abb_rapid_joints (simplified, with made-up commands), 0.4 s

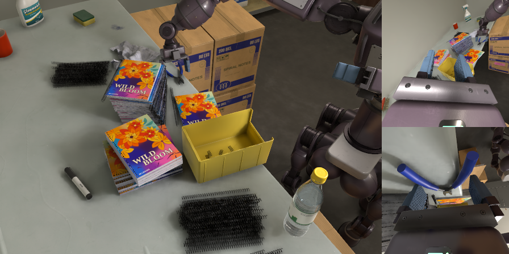R joints 51 101 -80 63 160 -62 60, 490 -729 19, 19 41 -89, -91 40 -1, 94. L joints 128 63 -93 130 -28 -25 -81, 552 -79 400, 30 -95 1, -76 -25 -59, 44. Torso joints 153. Camera 1334 124 939, -51 -46 -73, -68 73 1
T_ROB_R: MoveAbsJ [50.8,100.9,-79.9,62.7,160.5,-62.0,59.9], v10, fine, tool0;
T_ROB_R: g_MoveTo 93.6;
T_ROB_L: MoveAbsJ [128.1,63.2,-93.1,130.1,-27.7,-24.6,-80.9], v10, fine, tool0;
T_ROB_L: g_MoveTo 44.5;
Set_torso [153.4];

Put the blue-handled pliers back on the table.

T_ROB_R: MoveAbsJ [51.1,101.9,-79.5,63.5,160.1,-62.4,60.5], v10, fine, tool0;
T_ROB_R: g_MoveTo 94.0;
T_ROB_L: MoveAbsJ [128.2,63.3,-93.1,130.2,-27.7,-24.7,-81.0], v10, fine, tool0;
